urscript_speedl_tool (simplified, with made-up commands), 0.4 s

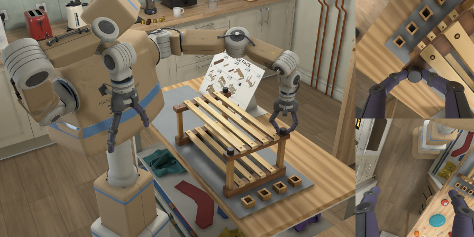R -168 635 943, 0 100 0, 59 0 81, 126, tips 0 -74 146, 0 74 147. L 380 920 1356, 0 100 0, -97 0 24, 21, tips 0 19 145, 0 -19 146. Base. Camera 1161, -3 53 85, 100 5 0

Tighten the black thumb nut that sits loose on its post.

right: speedl(in_tool([0.000, 0.001, 0.000, 0.00, 0.00, 0.00]), a=5)
right: rq_move(0)
right: set_thumb([0.000, 0.000, 0.000])
right: set_index([0.000, 0.000, 0.000])
left: speedl(in_tool([-0.001, 0.003, 0.001, 0.00, 0.00, 1.94]), a=5)
left: rq_move(243)
left: set_thumb([0.000, 0.000, 0.000])
left: set_index([0.000, -0.003, 0.001])
set_base([0.000, 0.000, 0.000])
